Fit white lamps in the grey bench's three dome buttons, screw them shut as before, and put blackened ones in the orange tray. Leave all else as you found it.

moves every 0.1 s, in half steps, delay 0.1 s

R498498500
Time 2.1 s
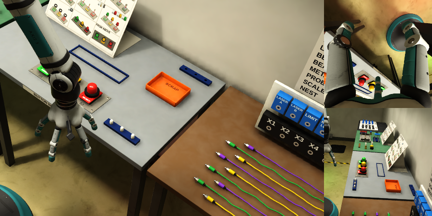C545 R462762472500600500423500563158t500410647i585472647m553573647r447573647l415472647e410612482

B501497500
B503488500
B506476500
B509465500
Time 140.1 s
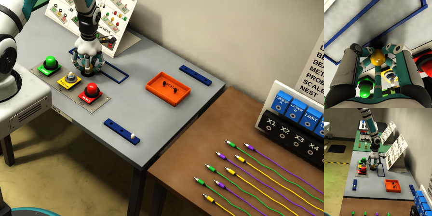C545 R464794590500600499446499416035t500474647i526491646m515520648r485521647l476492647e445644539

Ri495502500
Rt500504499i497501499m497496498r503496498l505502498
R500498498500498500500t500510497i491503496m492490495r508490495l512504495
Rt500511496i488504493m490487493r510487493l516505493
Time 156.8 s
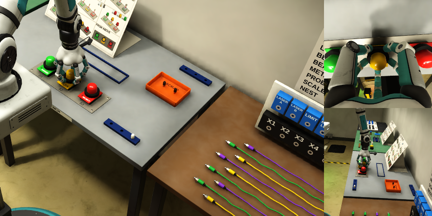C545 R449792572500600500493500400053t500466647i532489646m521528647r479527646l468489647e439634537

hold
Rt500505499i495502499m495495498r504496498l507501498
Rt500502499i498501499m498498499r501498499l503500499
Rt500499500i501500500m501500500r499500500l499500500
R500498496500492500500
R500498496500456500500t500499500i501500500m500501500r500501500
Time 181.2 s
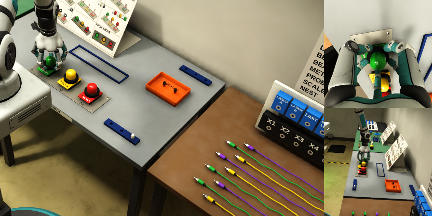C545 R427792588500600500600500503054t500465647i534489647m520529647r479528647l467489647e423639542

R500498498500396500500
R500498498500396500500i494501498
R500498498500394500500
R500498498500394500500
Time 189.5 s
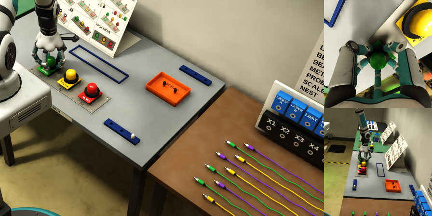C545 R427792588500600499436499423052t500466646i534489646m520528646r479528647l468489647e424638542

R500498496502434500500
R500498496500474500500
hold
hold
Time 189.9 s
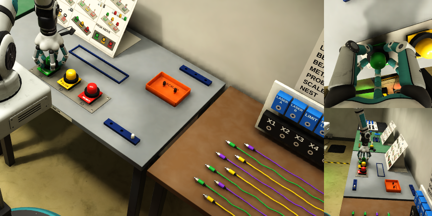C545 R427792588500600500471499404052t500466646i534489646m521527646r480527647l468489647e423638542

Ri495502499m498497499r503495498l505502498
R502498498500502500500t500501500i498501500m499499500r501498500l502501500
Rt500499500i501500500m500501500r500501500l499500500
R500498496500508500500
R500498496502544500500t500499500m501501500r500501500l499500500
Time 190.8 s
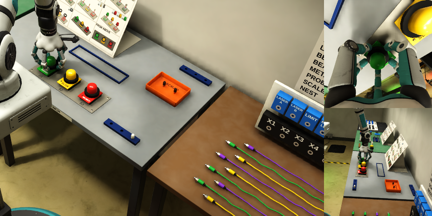C545 R427792588500600500420500440058t500462647i536488647m522529647r478530647l465489647e424638542

R500496498500604500500r498502500l498499500
R500496498500606500500
R500498498500606500500m500501500
R500498496500604500500r500500499
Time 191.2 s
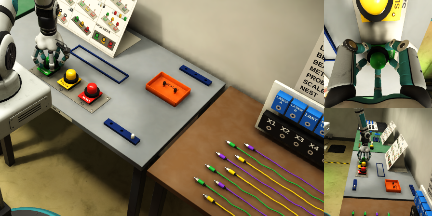C545 R427792588500600500403500525063t500460647i538488647m524532647r476532647l462488647e423638541

R500498496500604500500
R500498498500604500500
R500498498500604500500
R500498498500606500500
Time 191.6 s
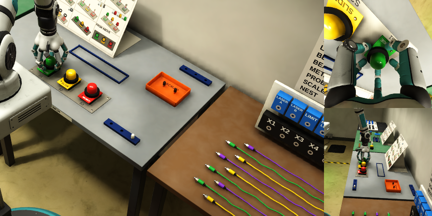C545 R427792588500600500441500580063t500460647i538488647m523532647r476532646l462487647e423638541

R500498498500606500500
R500498498500604500500
R502498496502604500500
R502498496502604500500
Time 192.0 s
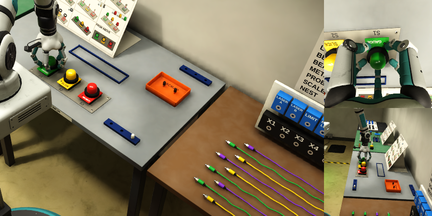C545 R427792588500600500516500599063t500460647i538488647m523532647r476532646l462487647e423638542

R500498498500604500500
R500498498500604500500
R500498498500604500500
R500498498502606500500
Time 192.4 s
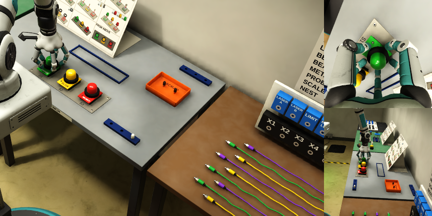C545 R427792588501600500581500559063t500460647i538488647m523532647r476532646l462487647e423638542

R500498498502606500500
R500496496500600500500
R500496496500564500500
R500498498500524500500
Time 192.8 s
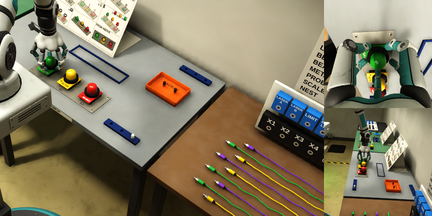C545 R427792588501600500599499488063t500460647i538488647m523532647r476532646l462487647e423638542

hold
hold
Rt500502500i499501500m499499500r501500500l502501500
Rt500505500i495502500m497496500r503497500l506502500
R502498496502498500500t500505500
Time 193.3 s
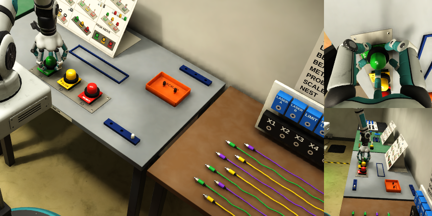C545 R427792588501600499599499484062t500461647i537488647m523532647r477532646l463488647e423638542

R502498496502490500500t500505500i495501500m497496500r503496500l506502500
R500498498500456500500t500501500i495501500m497496500r503496500l501501499
R500498498500418500500i500500499m500500499r503496500
R500498496500398500500t500503499i498501499m498497499r501499500l504502499
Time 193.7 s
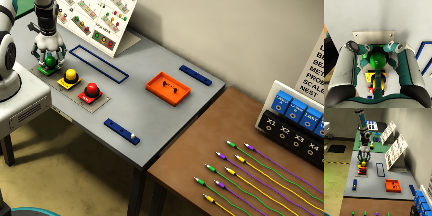C545 R427792589500600500600499507054t500465647i533490647m521529647r479528647l466489647e423638542

R500498496500394500500t500507497i493502497m496493497r504495497l510503497
R500498498500396500500t500507498i492502498r503495498
R500498498500396500500m495493498
R500496498500394500500
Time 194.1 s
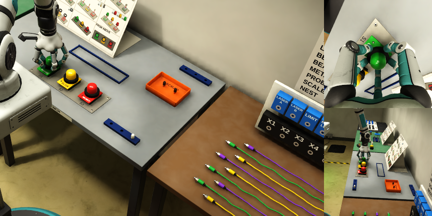C545 R427792588500600500558500582053t500466647i532490646m521528647r479528646l468489647e423638541

R500496498500394500500r504495498
R500498498500396500500
R500498498500396500500
R500498498500396500500
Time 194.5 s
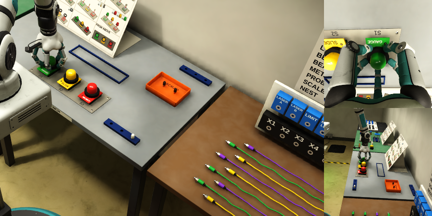C545 R427792588500600500483500598053t500466647i532490647m520528647r479528646l468489647e423638541

R500498498500396500500
R500498498500394500500
R500498498500394500500
R500498498500396500500
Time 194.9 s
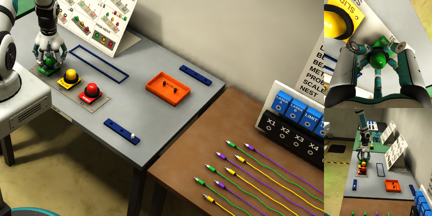C545 R427792588500600500418500557053t500466647i532490647m520528647r479528646l468489647e424638541

R500498498500396500500
R500498498500394500500
R500498496502394500500
R500498496502396500500
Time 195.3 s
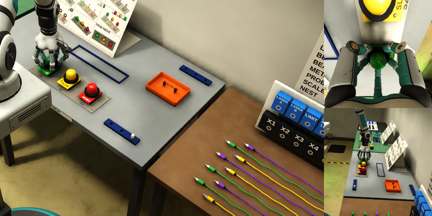C545 R427792588500600500402500482053t500466647i532490647m520528647r480528646l468489647e424638541

R500496498500396500500
R500494498500394500500
R500494496500394500500
R500494496500400500500
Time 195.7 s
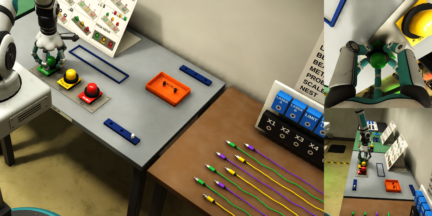C545 R427791589500600500436500423053t500466647i532490647m521528647r480528646l468489647e423638541

R500496498500436500500
R500498498502476500500i493501498m495494497r505496498l508501498
hold
hold
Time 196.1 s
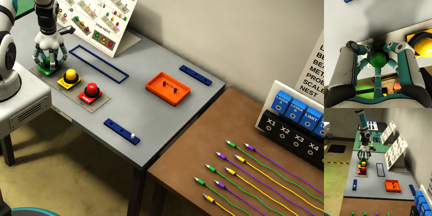C545 R427791588500600500471500404053t500466647i532489647m521528647r480528646l467489647e423638541

Rt500504498i495501498m496495498r503496498l506501498
R502496498500500500500t500502499i498500499m498498499r501498499l502500499
Rt500499500i501500500m500500501r500501500l499500500
R500498498m500501500r500501500
R500498496500498500500t500499500i501500500m501501500r500501500
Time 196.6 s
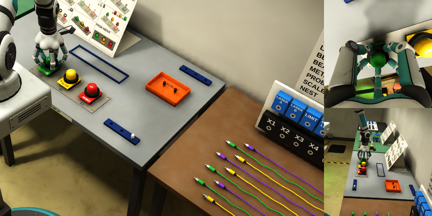C545 R427791589500600500470500404055t500464647i533489647m521529647r479529646l466489647e423637541

R500496496t500499500r499501500l499499500
R500488498t500497500i503499500m502502500r498502500l497499500
R500482498t500496500i504498500m502503500r497503500l495498500
R500486498r498502500
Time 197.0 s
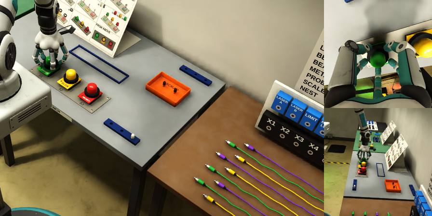C545 R427789588500600500471500404059t500462647i535489647m523531647r478530646l464488647e423636540

Ri502499500l498500500
Rl500500499
hold
Rt500503500i498501500m498497500r501499500l503501500
Rt500506500i495502500m496495500r503496500l505502500
Rt500506500i495502500
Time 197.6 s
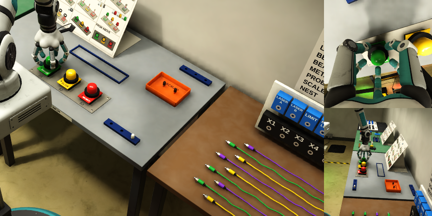C545 R427788589500600500471500404061t500461647i537488647m523531647r477531646l463488647e423636540

Rt500506500i495502500m496495500r503496500l505502500
R500498496500498500500t500506500i495502500m496495500r503496500l505501500
Rt500506500i495502500m496495499r503496500l505501500
Rt500506500i495502500m496495499r503496500l505502500
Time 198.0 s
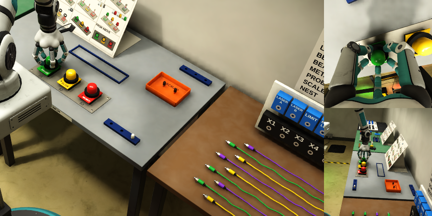C545 R427788588500600500472500404046t500470647i531490647m518525647r481526647l469490647e423636540

Rt500506500i495502500m497495500r503496500l505502500
R500496498500498500500t500506500i495502500m497496500r503496500l505502500
Rt500506500i494502500m497496500r503496500l505502500
R500498498t500501499i494501500m500499499r503496500l505502500
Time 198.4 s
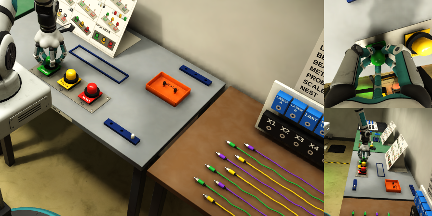C545 R427788588500600500473500404036t500475647i526492647m515521647r484522647l474492647e423636540

Ri497501500m500499499r500499500l501500500
Rt500508496i493502496m494492496r504494497l507502496
R500498496500498500500t500514494i486505492m490486492r508489493l514504492
Rt500516493i481506489m487482490r511484490l519506490
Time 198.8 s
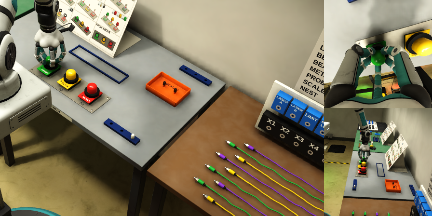C545 R427788588500600499473500404033t500477647i523493647m514521647r485521647l476492647e423636540

Ri482506490
Rm489483490
R500494498
R500490498
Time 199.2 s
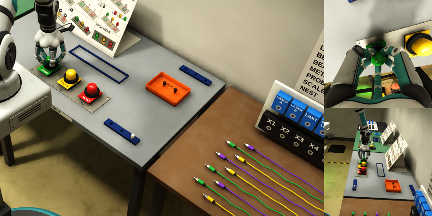C545 R427788588500600499474500403031t500478647i522493646m514520647r485520646l477492646e423635540

R500490496
R500490496
hold
R500494498
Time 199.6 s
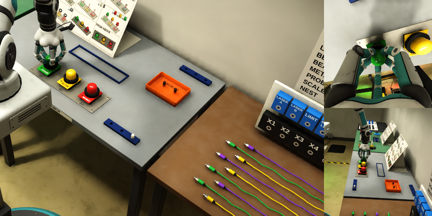C545 R427787588500600499474499403031t500478647i522493646m514520647r485520646l477492646e423634539

R500490498
R502482498
R504462500502502500500
R508442510500506500500
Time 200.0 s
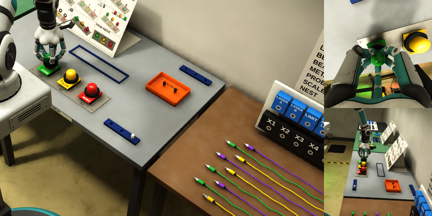C545 R427784588500600499474500404031t500478647i522493646m514520647r485520646l477492646e423633539

R526446538500508500500i483506491l517507491
R544466566500510500500
R552504576500510500500
R546536568500510500500
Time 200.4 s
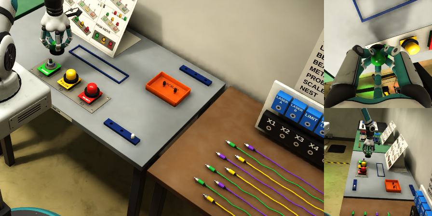C545 R435776601500600500467500406031t500478647i522493646m514520647r485520646l477493646e427633538

R528562538500508500500
R510574510
R500566498
R498548496
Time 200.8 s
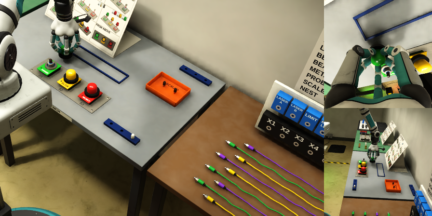C545 R439791607500600499463499407031t500478647i522493646m514520647r486520646l477493646e429647545

R500524498
R500506496
hold
hold
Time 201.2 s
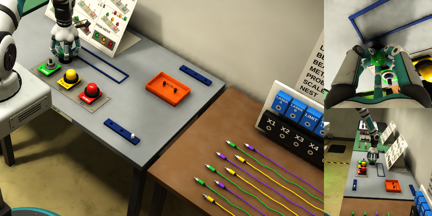C545 R439794607500600499463500407031t500478647i522493646m514520647r486520646l477493646e430650546

Rt500510495i487505493m492486492r508488493l513505493
Rt500504499i496502498m497495498r503496498l505502498
Rt500499500i501500500m500501500r500501500l499500500
R500498498500502500500
Rm500501500r499500500
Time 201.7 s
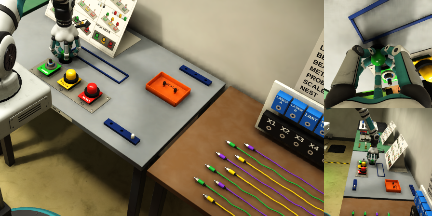C545 R439794607500600499463499407035t500476647i524492647m515522647r485522647l475492647e430650546

Rt500499500i500500499r499500500l499500500
Rt500497500i502499500m502502500r498502500l497499500
R500494496t500493499i505498499m503504499r496505499l494498499
R500472496t500495499i505498500m503503499r497504500l496498500
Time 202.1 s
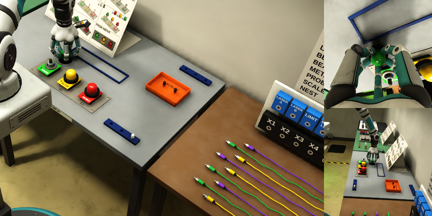C545 R439794607500600499463499407041t500473647i526492646m516524647r483524646l473491646e429650546

R498446494t500497500i503499500m501501500r499501500l498499500
R486434478l501500500
R472438456m500499500r501498500l501500500
R462460438
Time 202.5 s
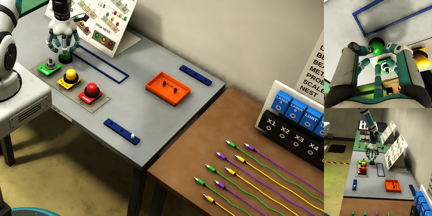C545 R436783603500600500463500407045t500470647i529491646m517525647r482525646l471491646e428641542

R458484432500498500500
R462498438
R472498452
R484498472
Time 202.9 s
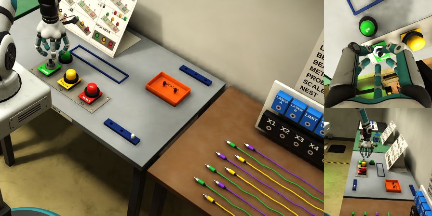C545 R428780590500600500463500407044t500470647i529491646m518524647r482524646l472491646e424631537

hold
hold
hold
R500510498t500502500i499500500m499498500r501499500l501500500
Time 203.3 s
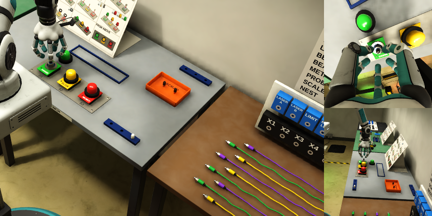C545 R427780588500600500463500407044t500470647i529491646m518524647r482524646l472491646e423629537

R500522496t500506500i496501500m497496500r503496500l504501500
R500528496m497496500
R500526498t500506500i496502500m497496500r503496500l504502500
R500522498t500505500i496502500m497496500r503496500l504502500
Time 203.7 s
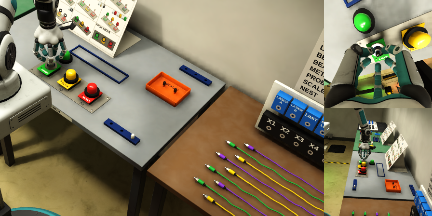C545 R427785588500600499463500407035t500475647i525492646m515521647r485521646l475491646e423633538

R500516498t500505500i496501500m497496500r503496500l504502500
R502508498t500506500i496501500m497495500r503496500l504501500
Rt500506500i496501500m497495500r503496500l504501500
R500498498500498500500t500506500i496501500m497495500r503496500l504501500
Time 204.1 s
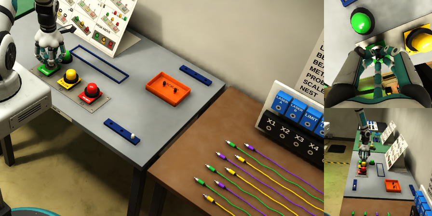C545 R427788588500600500463500407021t500483647i520493646m511515647r488516647l480493646e423636540

Rt500506500i495502500m496495500r503496500l504501500
Rt500506500i495502500m496495500r503496500l505501500
Rt500506500i495502500m496495500r503496500l505502500
R500498496502498500500t500501499i495502500m499499499r503495500l505502500
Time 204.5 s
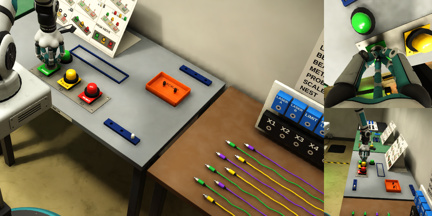C545 R427788589500600499464499407010t500489648i516495647m508511648r491512647l484495647e423636540

Ri495502500r501499500l505502500
Ri495502500r500500499l505502500
R502494498i494502500l506502500
R504466498t500504498i495501497m496495497r504494497l504501497
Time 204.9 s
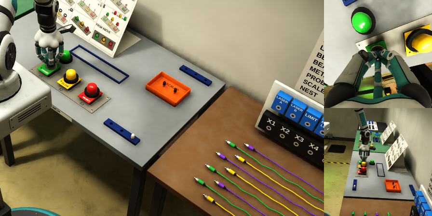C545 R427788588500600500465500406011t500488647i512497648m508511647r491511647l488496648e423636540

R512440496t500507496i491502493m494491494r508490494l509502493
R546442490500504500500t500510495i487504491m491488492r510487492l513504491
R582460486498510500500i487504491m492489493
R602480484498514500500m492490493
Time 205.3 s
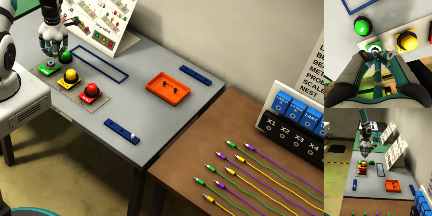C545 R437777587500600500462500408007t500489647i511496647m507510646r493510647l489496647e429628535

R608492484500518500500
R608498482500522500500i488505492r508489492
R608498482500524500500
R608498484500522500500
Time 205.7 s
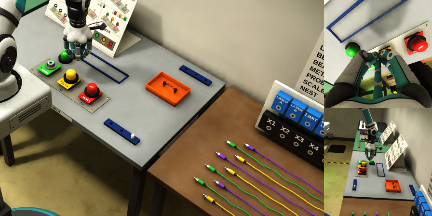C545 R460777584499600500448499415007t500489647i511497647m507510646r493510647l489496647e442629532

R608498484500522498500
R608498484500522498500
R608498484500522498500
R608498482500522498500
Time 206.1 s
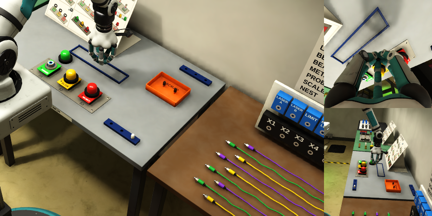C545 R484777582499600499434499425007t500489647i511497647m507510646r493510647l489496647e454632529

R608498484500520498500
R608498482500520500500
R608498484500518500500
R608498484500518498500
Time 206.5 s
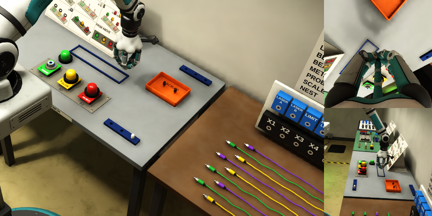C545 R505777579499600499425499434007t500489647i511497647m507510646r493510647l489496647e463637526

R608498484500518498500
R608498482502516498500
R608500482502516498500
R602506484500516500500
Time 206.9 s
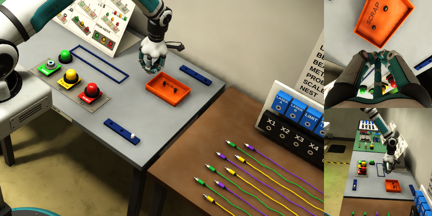C545 R532777576500600500416500446007t500489647i511497647m507510646r493510647l489496647e476648521

R590518488500516500500
R558534492500516498500
R526542494500516498500
R504528496500512498500
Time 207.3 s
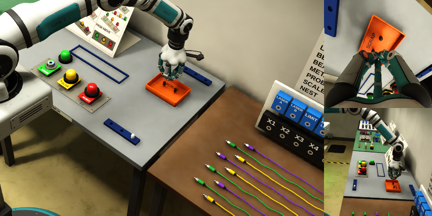C545 R545783575499600499411499455007t500489647i511497647m507510646r493510647l489496647e482659520

R498508498
hold
hold
R500498498
hold
